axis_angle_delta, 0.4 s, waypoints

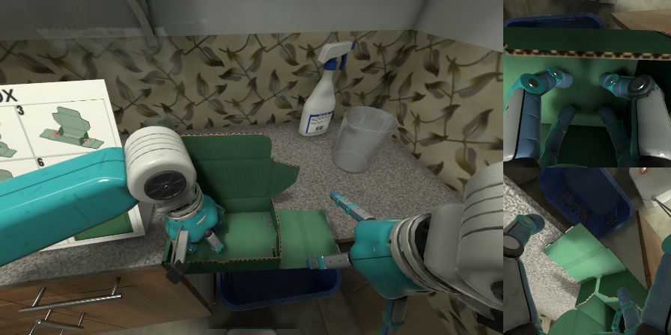R 261 -152 85, 30 2 -95, -12 99 -1, 107, tips 0 -60 123, 96 0 109, 0 61 124, -95 0 110. L 325 94 19, 6 -5 -100, -75 66 -8, 41, tips 0 26 125, 28 0 123, 0 -28 123, -27 0 122. Base. Head 0 45. Camera 155 0 383, 71 0 -71, 0 -100 0

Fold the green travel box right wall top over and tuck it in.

right position: 0.1 -0.1 -0.1; rotation: -0.35 -0.26 0.90 2.7; gripper: 8.4; thumb: 0.0 0.9 0.0; index: 0.0 0.0 0.0; middle: 0.0 -1.7 0.0; ring: -0.2 0.0 -0.1
left position: 0.1 0.0 0.0; rotation: -0.94 -0.22 -0.25 0.2; gripper: 4.0; thumb: 0.0 -0.1 0.1; index: 0.0 0.0 0.0; middle: 0.0 0.0 0.0; ring: -0.1 0.0 0.1
base: 0.0 0.0 0.0
head: -0.2 0.0
